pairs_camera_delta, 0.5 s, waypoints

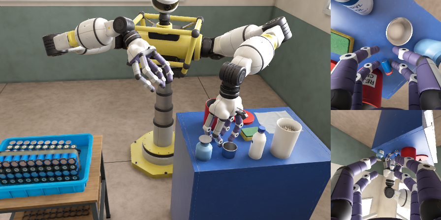R -24 -133 1357, 54 84 -8, 56 -28 78, 60, tips 30 -43 235, 29 42 235, -29 43 235, -29 -42 235. L 269 131 1346, -3 84 55, -82 30 -50, 42, tips 29 34 234, 29 -34 235, -29 -34 234, -29 34 235. Camera 1008, 3 -84 -55

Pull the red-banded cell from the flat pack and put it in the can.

R: position x=+0 y=+0 z=+0 grip=+1 thumb thumb_x=+0 thumb_y=+1 thumb_z=+0 index index_x=+0 index_y=+0 index_z=+0 middle middle_x=+0 middle_y=+0 middle_z=+0 ring ring_x=+0 ring_y=+0 ring_z=+0 | L: position x=-1 y=+4 z=+4 rotation rx=+0.0 ry=-0.1 rz=+0.1 grip=-1 index index_x=+0 index_y=+1 index_z=+0 middle middle_x=+0 middle_y=+0 middle_z=+0 ring ring_x=+0 ring_y=+0 ring_z=+0
